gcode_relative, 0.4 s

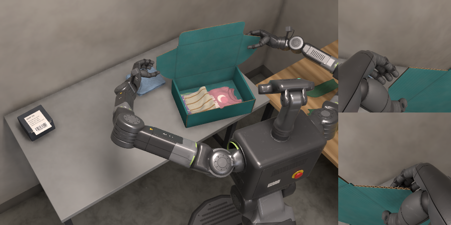R 591 -240 254, 16 94 -32, 99 -17 0, 42, tips 15 19 124, 21 75 125, 4 75 125, -13 76 122, -27 78 109. L 596 230 255, 12 -94 -32, -99 -12 -4, 42, tips 15 -18 124, 21 -75 126, 4 -75 125, -13 -76 122, -27 -78 109. Base. Camera -538 682 1560, 54 -26 -80, -39 -92 3

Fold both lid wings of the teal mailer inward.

T1 G91 G1 X0.8 Y-0.2 Z-0.5 A0.0 B0.0 C0.0 S41.4
T2 G91 G1 X26.4 Y-24.2 Z-0.2 A-0.6 B0.9 C-4.8 S41.8
